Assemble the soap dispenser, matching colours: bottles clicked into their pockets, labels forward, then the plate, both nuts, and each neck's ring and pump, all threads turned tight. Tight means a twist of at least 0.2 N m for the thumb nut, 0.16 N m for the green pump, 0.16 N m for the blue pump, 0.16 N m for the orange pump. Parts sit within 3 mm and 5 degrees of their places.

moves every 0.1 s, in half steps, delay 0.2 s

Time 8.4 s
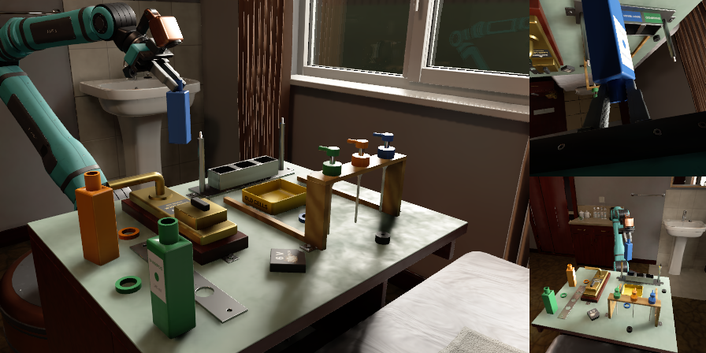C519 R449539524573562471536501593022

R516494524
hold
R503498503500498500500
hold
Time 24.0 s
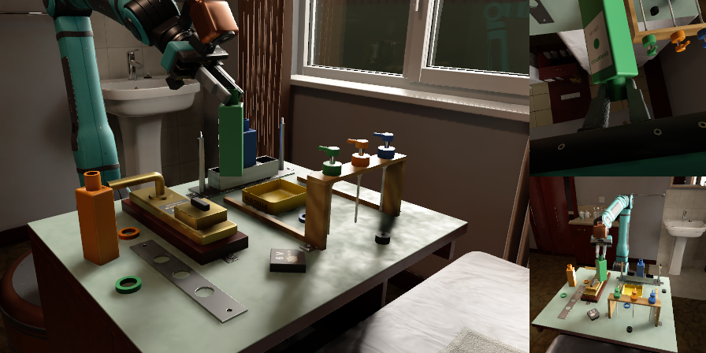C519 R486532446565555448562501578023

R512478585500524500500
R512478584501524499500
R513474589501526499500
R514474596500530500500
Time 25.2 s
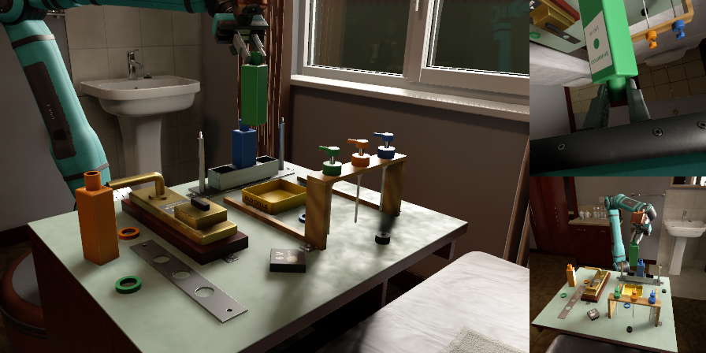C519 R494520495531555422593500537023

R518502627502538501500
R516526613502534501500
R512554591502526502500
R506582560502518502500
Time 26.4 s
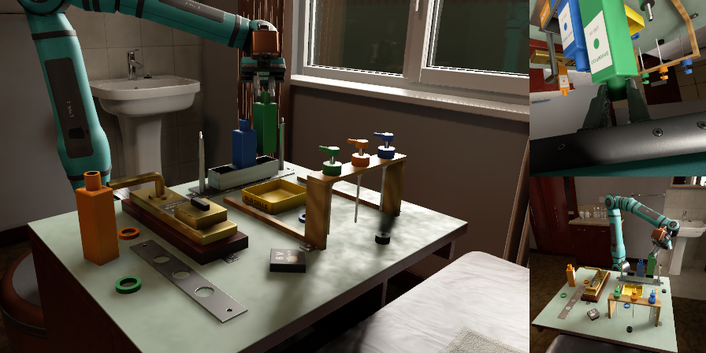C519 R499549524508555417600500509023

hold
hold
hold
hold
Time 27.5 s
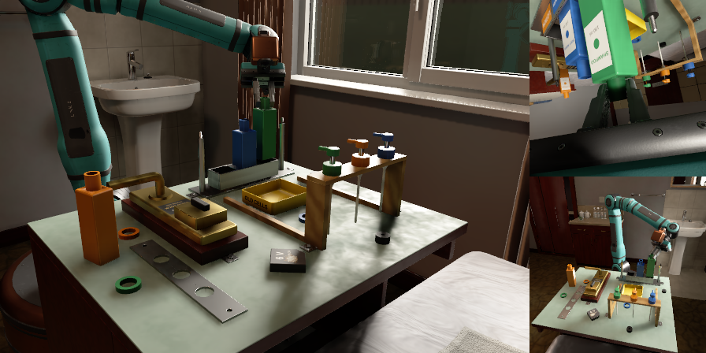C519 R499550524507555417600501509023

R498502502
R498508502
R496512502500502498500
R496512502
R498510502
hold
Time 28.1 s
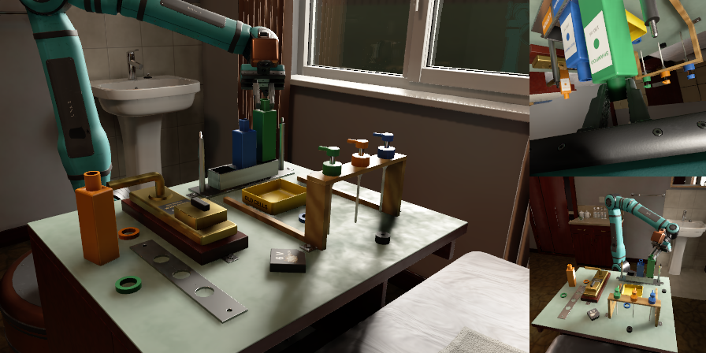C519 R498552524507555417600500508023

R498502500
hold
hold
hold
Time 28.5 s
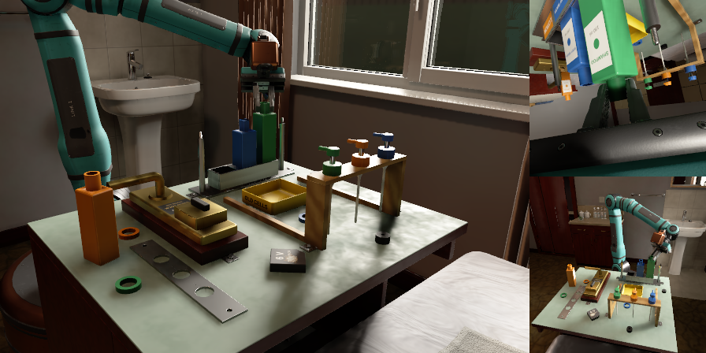C519 R498553524506555417600500508023

R498518500
R498536500
R498546500
R498540500
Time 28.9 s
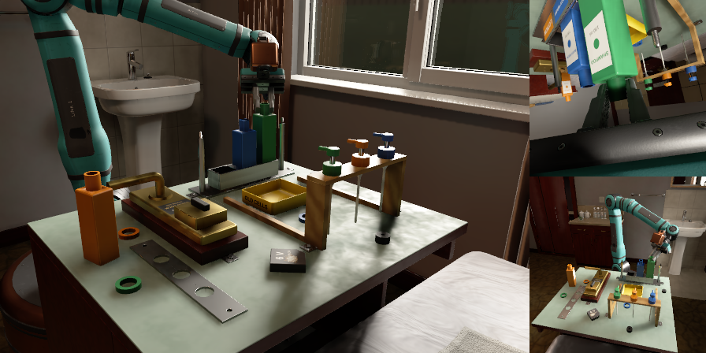C519 R498556524507555417600500508023

R498534500
R498530496
R498524494
R499528492
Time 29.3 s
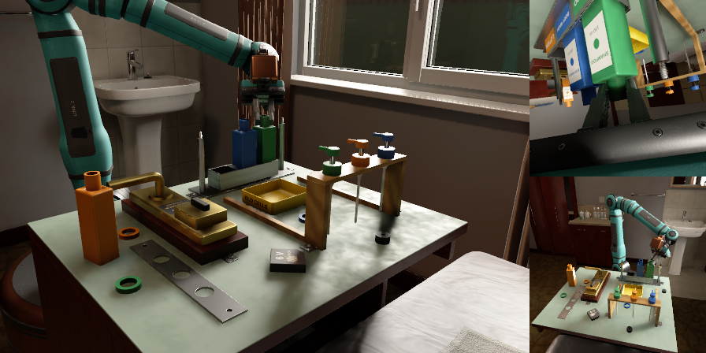C519 R498562524507555417600500508023

hold
hold
R498516496
R498504500
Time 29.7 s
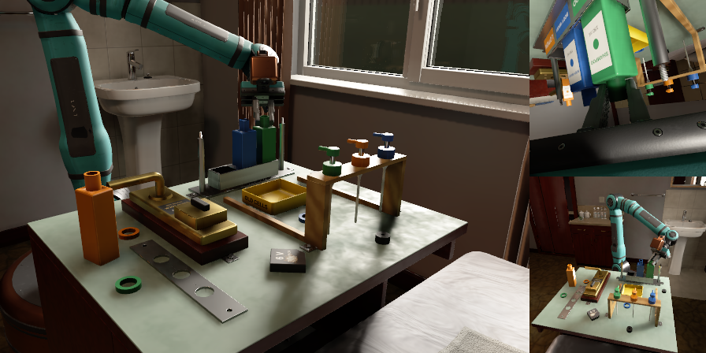C519 R498562524507553416600499507023

R498498500
R498492502
hold
hold
R498492502502498500500
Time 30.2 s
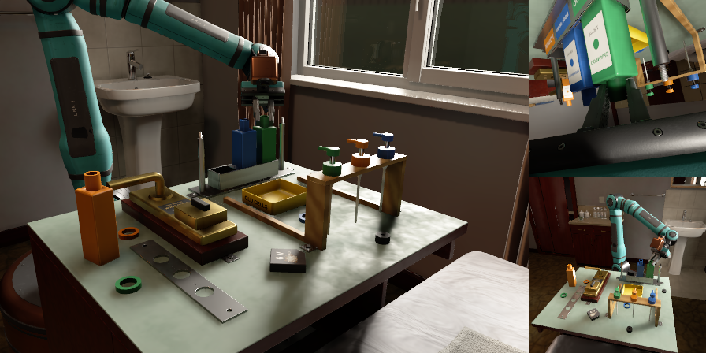C519 R498562524506554416600500507023

hold
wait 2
R498494502502498500518
R498496502
hold
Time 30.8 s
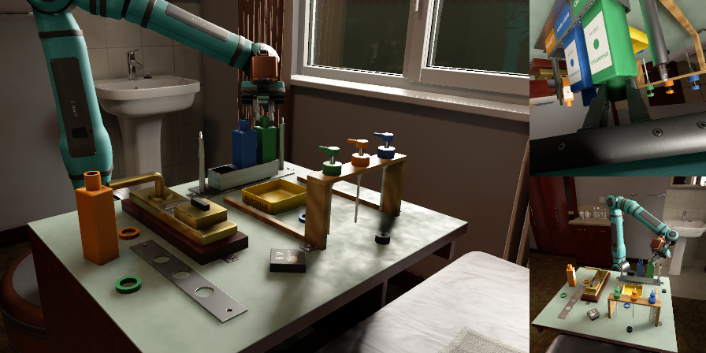C519 R499561524506554416600500507033

R498500500
hold
hold
R496484500
R494468496500500500503
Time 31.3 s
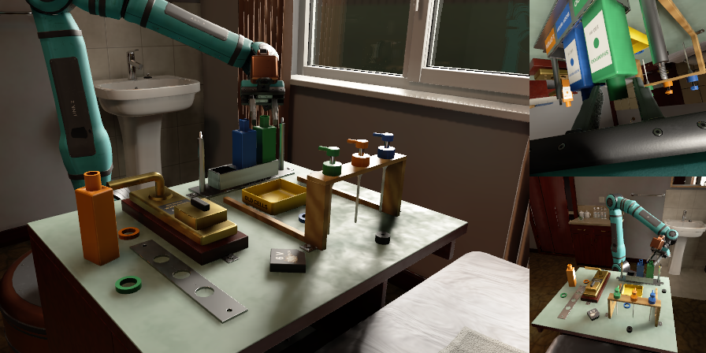C519 R498561524507555417600500508041

R485452481500502500500
R471446460
R453458430500506500500
R439472407500506498503
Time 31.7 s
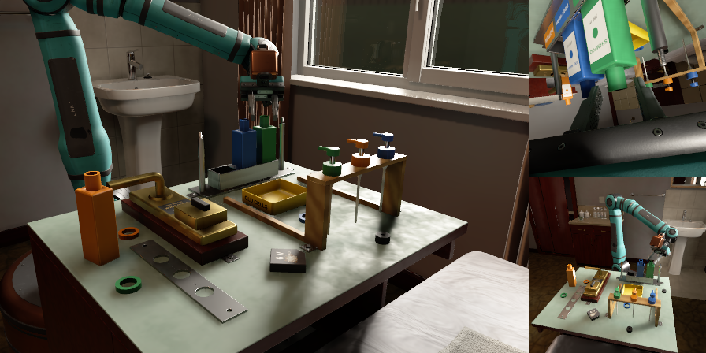C519 R497556522506555417600500508044

R429488391500508500500
R424496386500508500500
R421498382502510500500
R422500383502510500500
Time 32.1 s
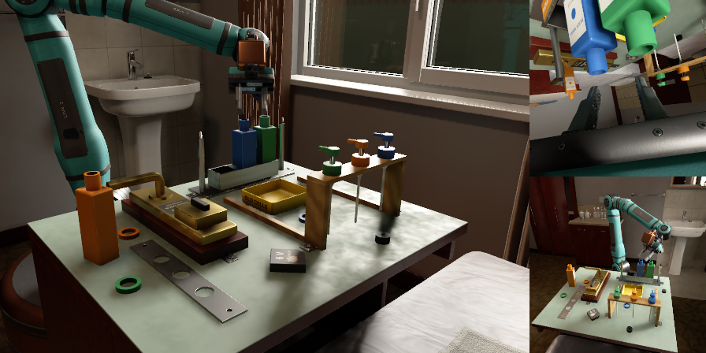C519 R488552507503556417600500504047

R420500383500510500500
R422500384500508500500
R423498383500508500500
R423498382500508500500
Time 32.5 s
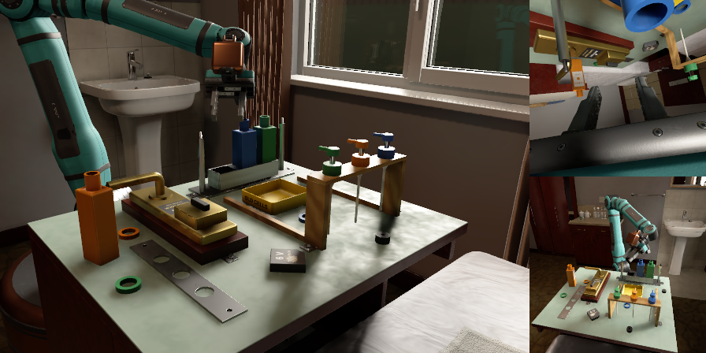C519 R475552487499557418600500498047

R422500383500508500500
R423500383500510498500
R421498384500510500500
R424498383500510500500
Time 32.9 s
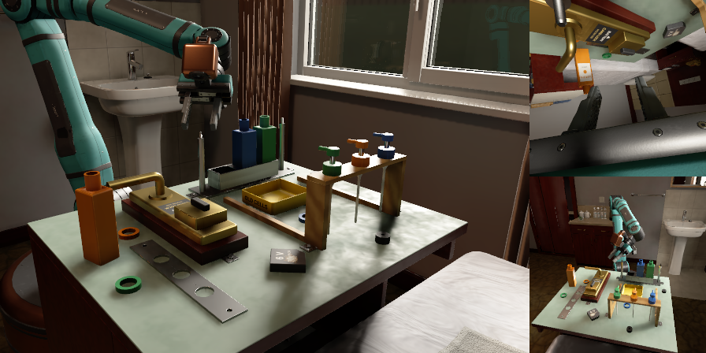C519 R462553466495558418600500494047

R424498382500508500500
R422500381500508500500
R420500382500508500500
R423500382500510500500
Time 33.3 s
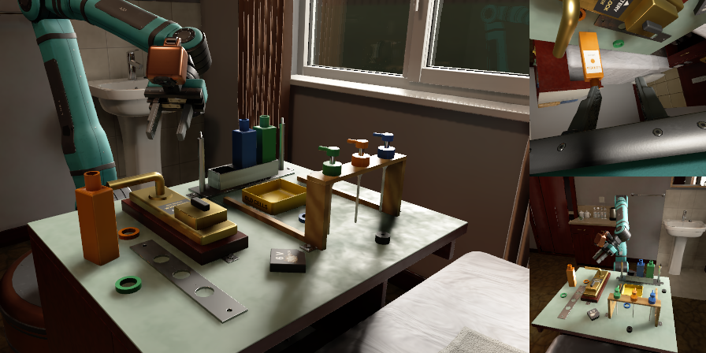C519 R450553446491558419599500489047

R424498387500510500500
R430498393498508500500
R441500414498506500500
R459500438498506500500
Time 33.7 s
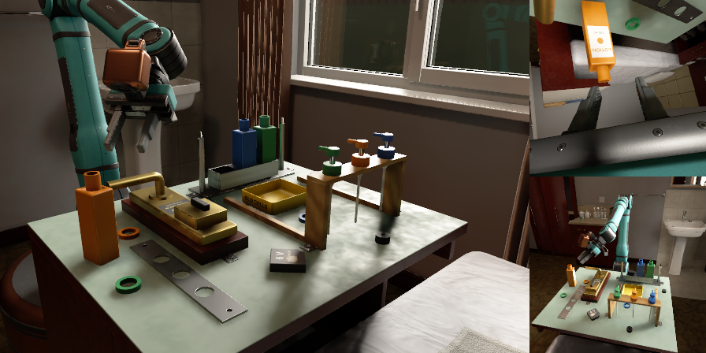C519 R437553427487559420599500484047

R476500466
R489498486500502500500
hold
hold
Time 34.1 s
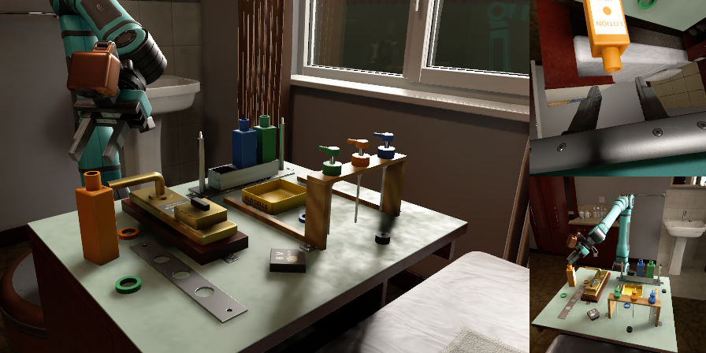C519 R430553417485559421598500481047

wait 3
R500498502
hold
R502498502
R500498502
hold
hold
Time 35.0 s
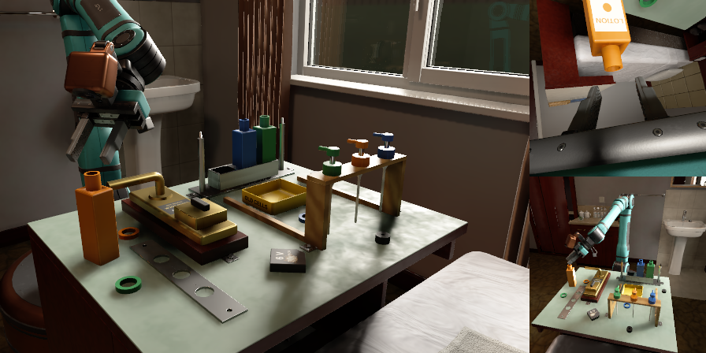C519 R430553416484559421598500481047

R498510502
R498522502
R500540502
R500550502
R500546502
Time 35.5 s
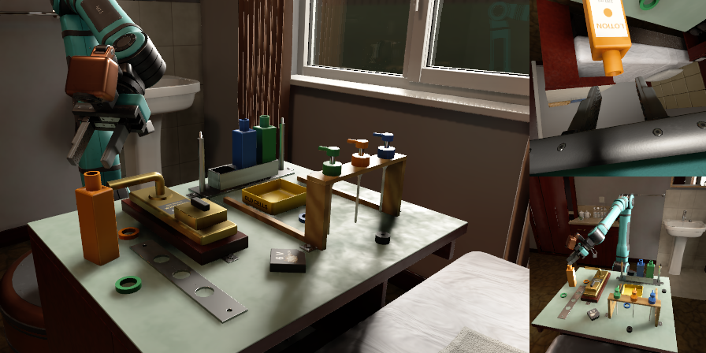C519 R430556416484559421598500481047

R498532502
hold
hold
hold
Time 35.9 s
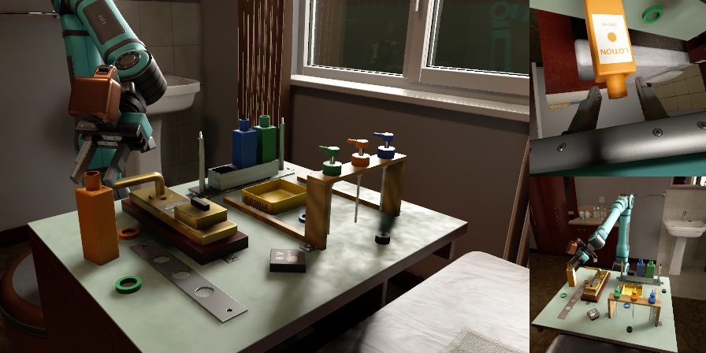C519 R430563417484559421598500481047

R500498500500500500460
R500498500500500500460
R498498500500500500462
R498498502
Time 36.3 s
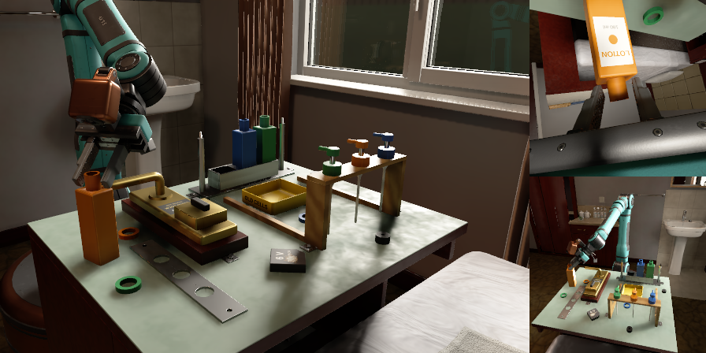C519 R430563416484559421598500481023

hold
hold
R501484506500498500500
R507470513500494500500
R516444531500486500500
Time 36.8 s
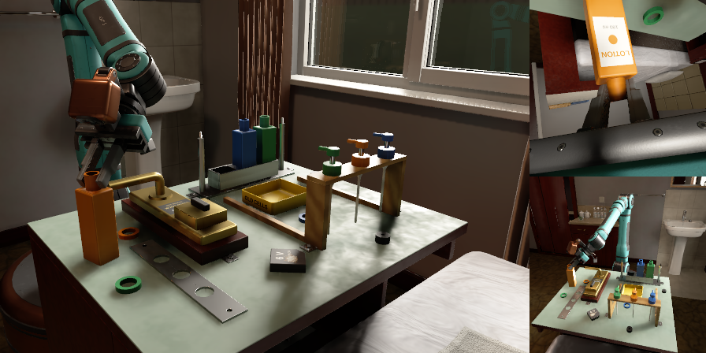C519 R430563417485559421598500481023

R526428552500478500500
R536414571500468498500
R543410583500462498500
R548410590500460498500
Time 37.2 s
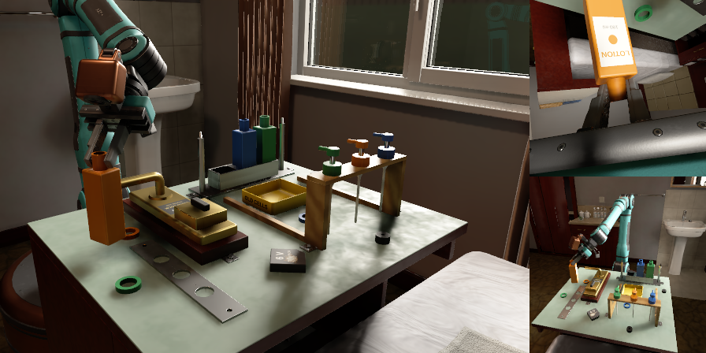C519 R434553424493559420600500492023

R551414593500458500500
R553422596500458500500
R554434597500456500500
R554448601500456498500
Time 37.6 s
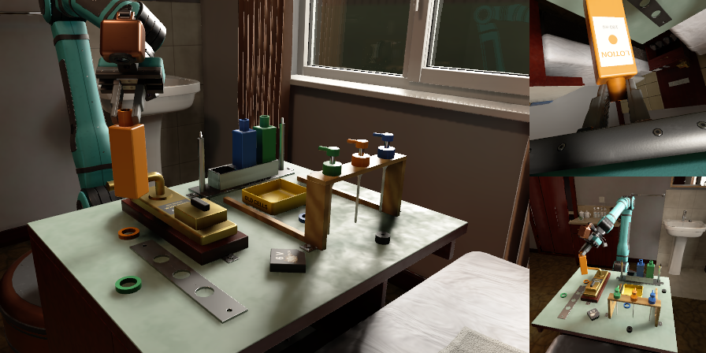C519 R443538439512559420599500515023

R554460603500454498500
R554466604501454498500
R554470606500454500500
R555470606501454498500
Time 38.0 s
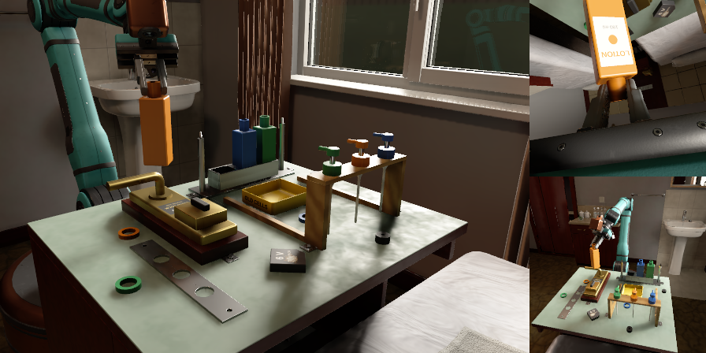C519 R452531456532559426592500540023

R556470607501452498500
R555472607501452498500
R554474608500452500500
R554478609500454500500
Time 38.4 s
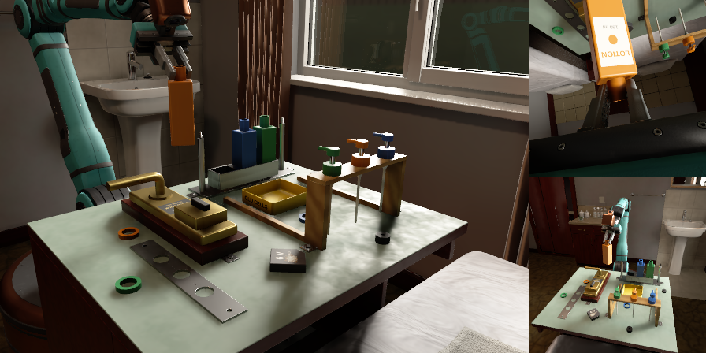C519 R461526473550559437578500562023

R552486607501454499500
R549506600501458499500
R544530589502462499500
R535566571502470499500
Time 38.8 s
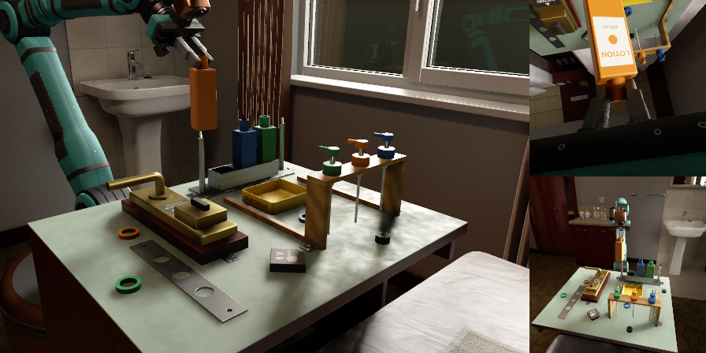C519 R469523491565558451560500580023

R526594553503476501500
R518612538502484499500
R515612531500488500500
R510592522500492500500
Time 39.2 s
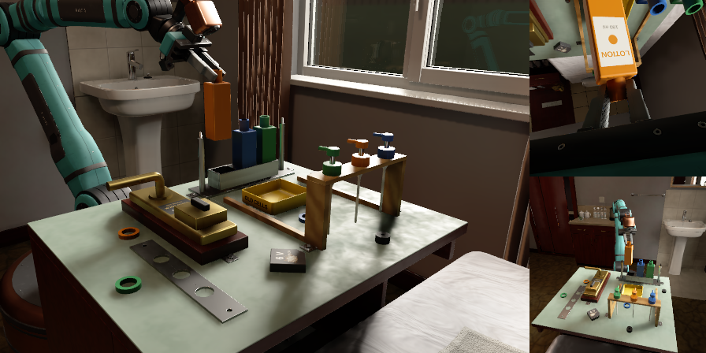C519 R474536501572558462547500588023

R505566513501494502500
R502536508
hold
hold
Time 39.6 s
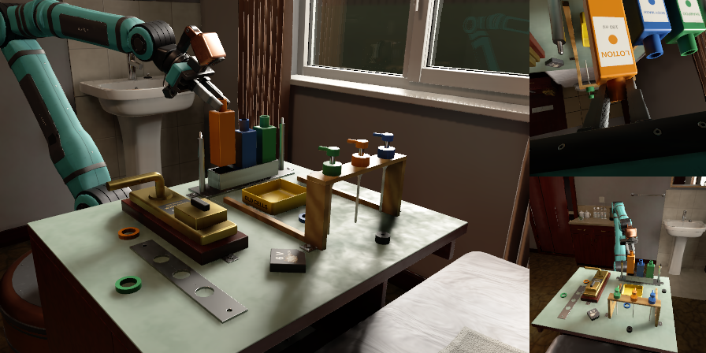C519 R476550504573559465543500590023

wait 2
R502500499
R502504499498500501500
R502510499
R502514499
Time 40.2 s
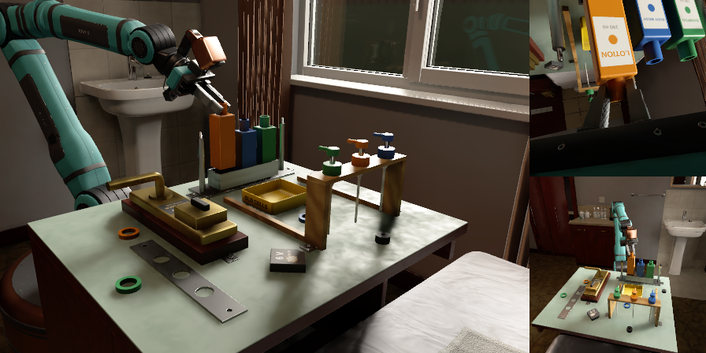C519 R476550504573559465543500590023

R500514500
R500510500
R500506500
hold
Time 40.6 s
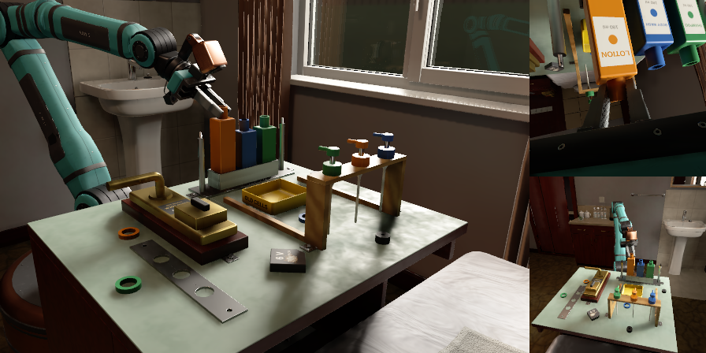C519 R476553504573559465543500590023

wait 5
R500500500
hold
hold
R500518500
R500538500
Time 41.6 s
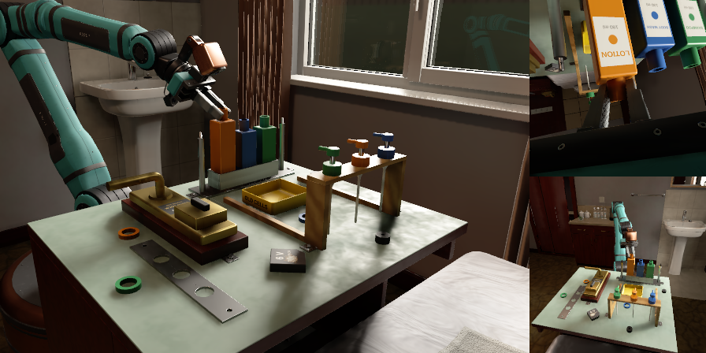C519 R476553504573559465543500590023

R500548500
R500542500
R502534499
R505530497
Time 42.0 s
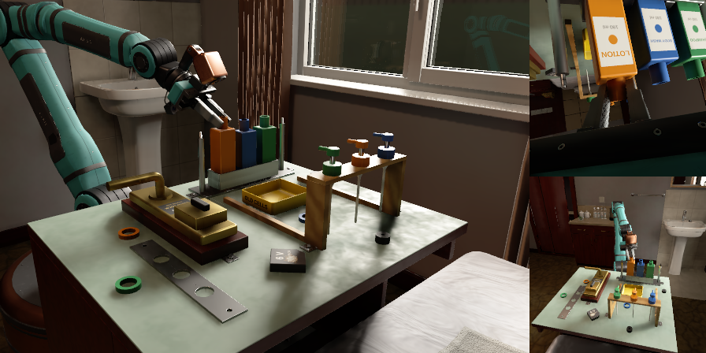C519 R476560504573559465543501590023

R505526497
R507532497
R509532496
R509528496
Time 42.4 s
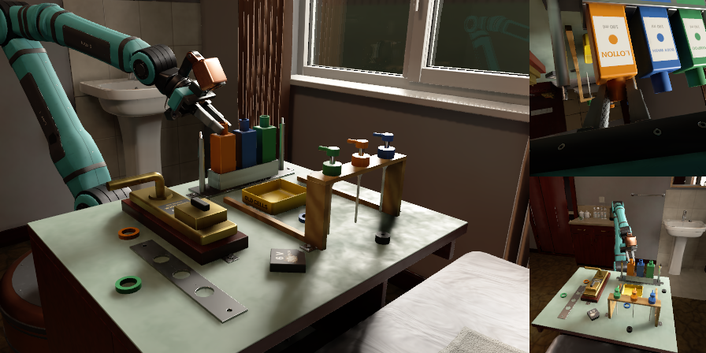C519 R476562504574558464543500590023

R505518497
R502506499
R502500499
R500494500
hold
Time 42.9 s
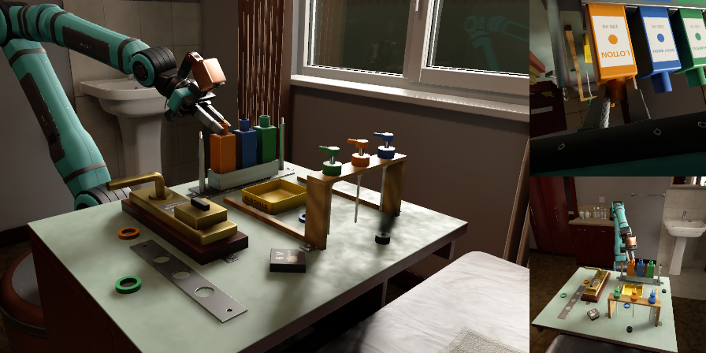C519 R476562504574557464543500590023

hold
hold
hold
R500498500501498502518
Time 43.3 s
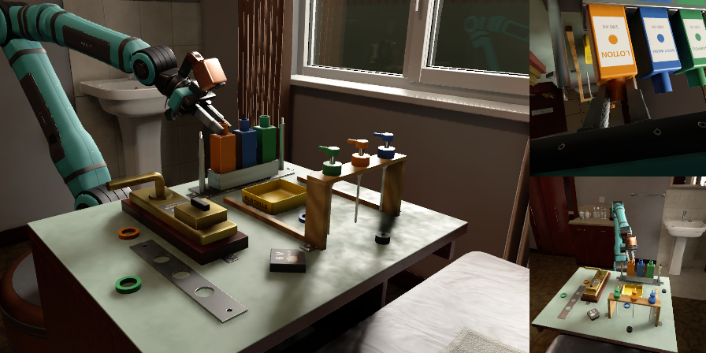C519 R476562504573558464544500590023

hold
hold
hold
hold
hold
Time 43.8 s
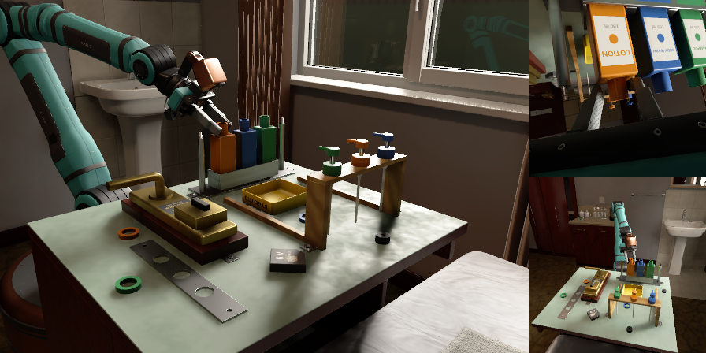C519 R476562504573559465543500590041

R502484499
R500468496500502500503
R498452477502504504500
R495450453503506505505
R494466419505508511500
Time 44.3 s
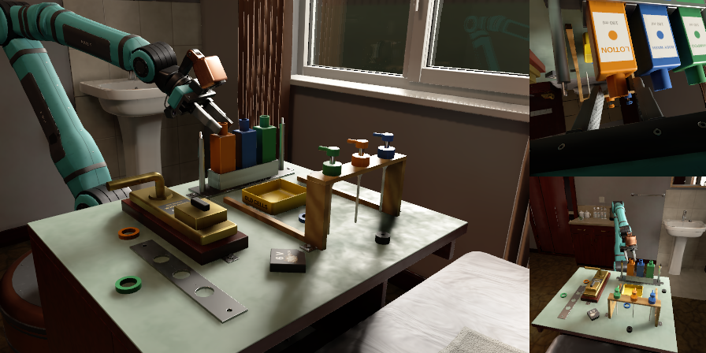C519 R476559503573559465543500590044

R493488392506512513500
R492510374507514514500
R491526367507516514500
R489534364509516516500
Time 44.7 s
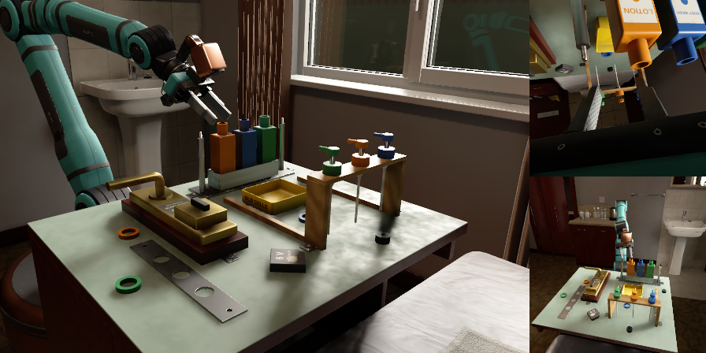C519 R475554490567564463548500588047

R489536363509516516500
R488538362509516515500
R488538363508516516500
R487538364508518516500
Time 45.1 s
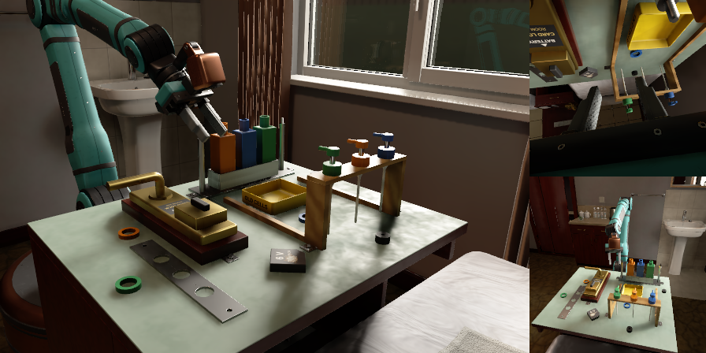C519 R473559467558572462555499583047

R488538366510518515503
R488536367511518514500
R487536367511516514500
R487538368510516512500
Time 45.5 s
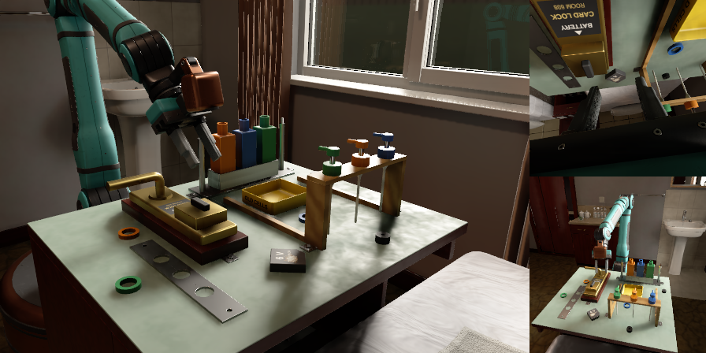C519 R472566444548579461563500578050

R488542370511516512500
R487552376511514512500
R489562384510514513503
R490576402508512511500
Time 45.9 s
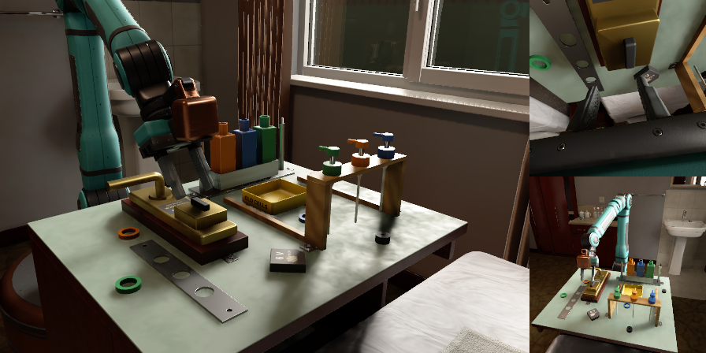C519 R470573421539585463570499572050

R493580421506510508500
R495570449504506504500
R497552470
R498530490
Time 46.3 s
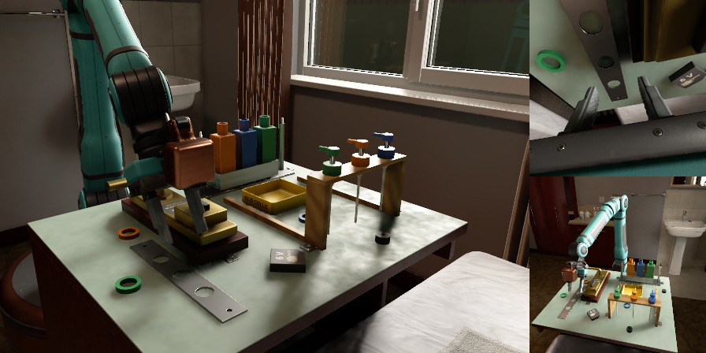C519 R468586405531589466574500567053

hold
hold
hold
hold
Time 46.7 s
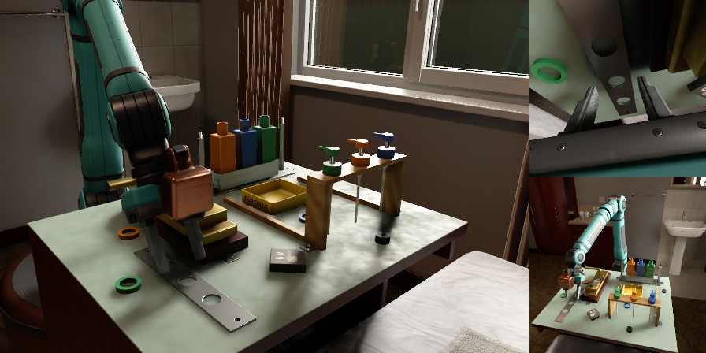C519 R468591402531589466575499566053

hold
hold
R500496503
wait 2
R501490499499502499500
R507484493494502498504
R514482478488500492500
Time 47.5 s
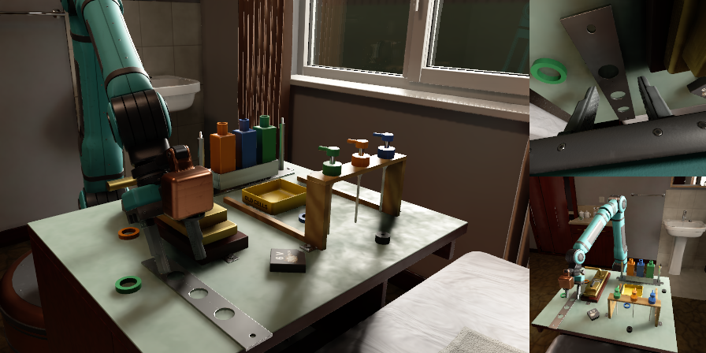C519 R468591402531589466575500566053

R525486466483500486500
R534496452477500480500
R536504447474500478503
R532506454477500480500
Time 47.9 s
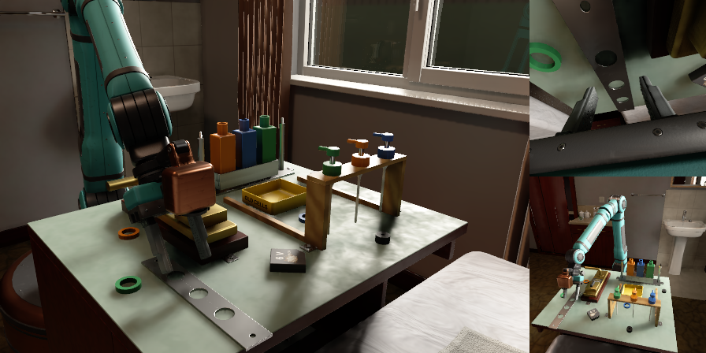C519 R472589397536584459575500566057

R522504466483502485500
R512502481
hold
hold
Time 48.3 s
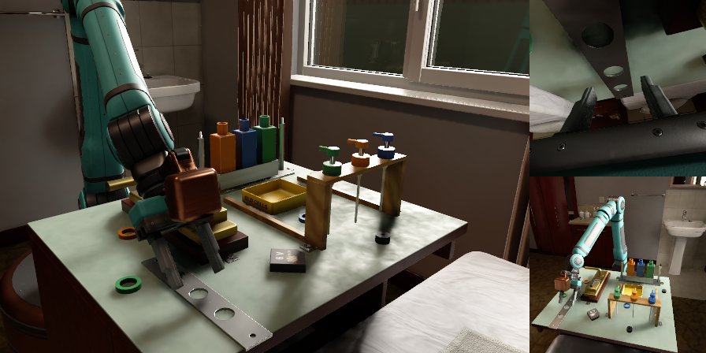C519 R476590390543575450576500566060

R500496503498500499500
hold
hold
hold
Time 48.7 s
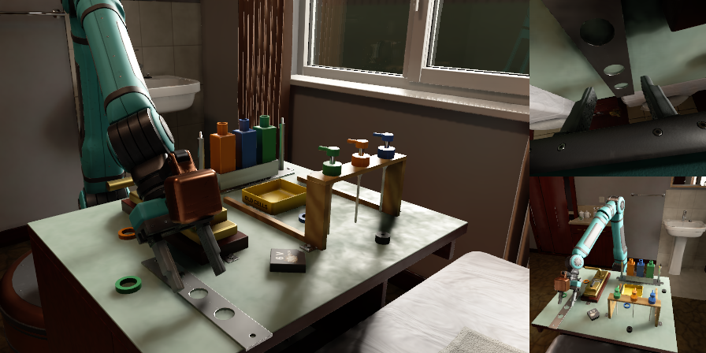C519 R476590390544574450576500565060

R499504502
R499512502
R499520502
R499522502
R499518502
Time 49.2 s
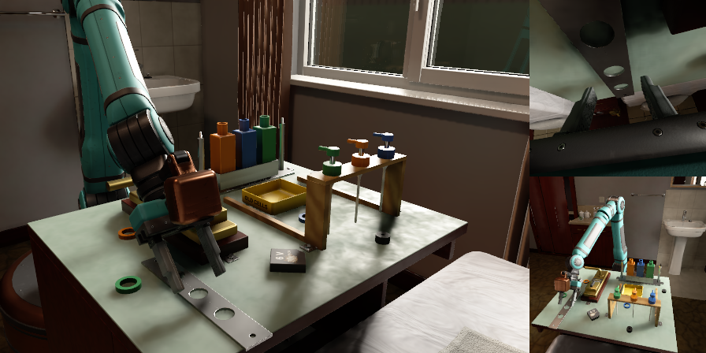C519 R476592390544574450576500565060

R499512502
R502506501
hold
hold
